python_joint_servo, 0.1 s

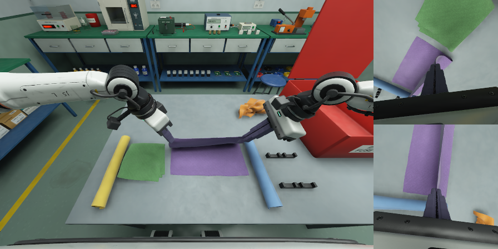R joints 109 69 -114 118 -79 61 -47, 429 -232 909, 15 34 -93, 99 0 16, 2. L joints 95 39 -96 114 -89 68 -151, 425 62 909, 10 -29 -95, 73 67 -13, 2. Torso joints 332. Base. Head 0 48. Camera 149 0 1299, 67 0 -74, 0 -100 0
right.servo_j([1.907, 1.206, -1.986, 2.056, -1.373, 1.070, -0.823])
right.gripper.move(0.002)
left.servo_j([1.652, 0.684, -1.669, 1.992, -1.548, 1.188, -2.639])
left.gripper.move(0.002)
torso.move(0.332)
base.move(0.000, 0.000, 0.000)
head.move(-0.002, 0.839)

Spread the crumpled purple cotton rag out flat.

right.servo_j([1.885, 1.270, -2.007, 2.150, -1.462, 1.028, -0.782])
right.gripper.move(0.000)
left.servo_j([1.643, 0.683, -1.699, 2.070, -1.617, 1.191, -2.653])
left.gripper.move(0.000)
